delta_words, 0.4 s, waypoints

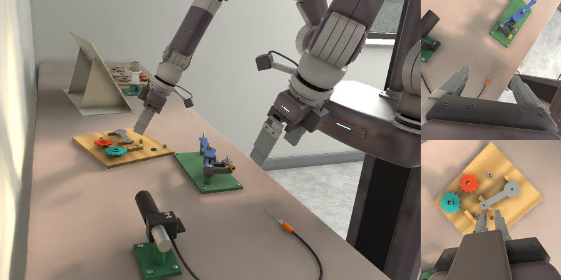R -172 364 1054, -42 90 -5, -11 1 99, 20. L 139 248 670, -22 90 37, 69 -13 72, 94. Base. Camera 419, 3 34 94, 100 -7 0

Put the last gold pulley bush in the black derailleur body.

R right 3 down 27 near 1 L right 0 B500500500
